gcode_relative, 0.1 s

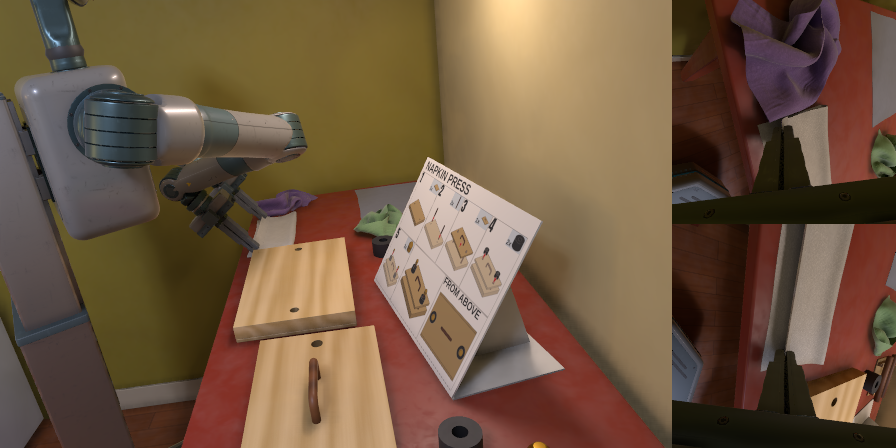R 380 133 22, 53 -31 -79, 68 -40 62, 2. L 505 338 22, 53 -32 -79, 68 -40 62, 2. Base. Camera -78 -1125 565, 47 81 -36, 83 -54 -14

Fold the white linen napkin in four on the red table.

T1 G91 G1 X0.3 Y-0.6 Z1.2 A0.1 B0.1 C-0.4 S12.0
T2 G91 G1 X-0.8 Y-0.3 Z1.0 A-0.1 B0.2 C-0.1 S16.9
